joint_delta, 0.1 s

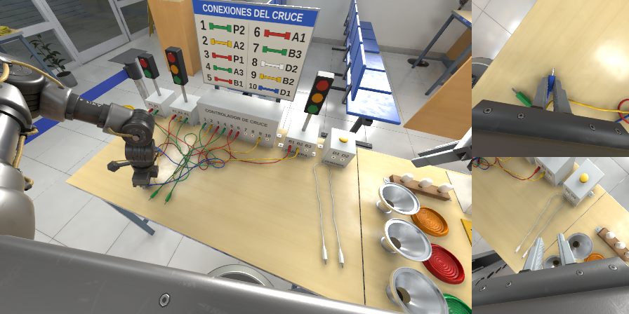R joints 143 71 -123 127 -69 19 -75, 441 -374 297, 30 30 -91, 71 -71 0, 26. L joints 99 42 -135 115 -69 -11 85, 408 410 16, -7 29 -95, 97 25 0, 12. Torso joints 725. Base. Camera 125 12 615, 62 10 -78, 16 -99 0

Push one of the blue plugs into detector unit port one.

R501501500501500500500500 L515504503512489509505488 B500500500
